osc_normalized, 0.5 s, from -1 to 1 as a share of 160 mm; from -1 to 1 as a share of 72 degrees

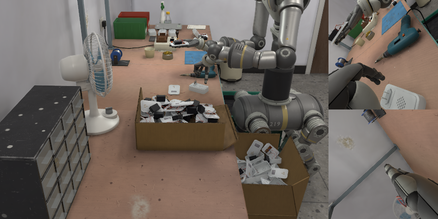R 602 -32 983, 52 20 83, 81 18 -55, 25, tips 47 87 62, 23 120 81, 3 129 86, -15 122 82, -33 101 74. L 520 223 821, 12 1 -99, -32 95 -3, 77, tips 13 6 104, 20 -85 106, 6 -84 105, -8 -34 55, -18 -33 50. Camera 791 1845 1533, -4 -88 -48, -100 5 -1

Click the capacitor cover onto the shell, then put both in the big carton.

[0.000, 0.000, 0.000, 0.000, 0.000, 0.000, 0.39, 0.000, 0.000, 0.000, 0.000, 0.000, 0.000, 0.000, 0.000, 0.000, 0.000, 0.000, 0.000, 0.000, 0.000, 0.000, 0.040, -0.014, -0.004, -0.005, 0.008, 0.529, -0.92, 0.000, 0.000, 0.000, 0.000, 0.000, 0.000, 0.000, 0.000, 0.000, 0.000, 0.000, 0.000, 0.000, 0.000, 0.000]
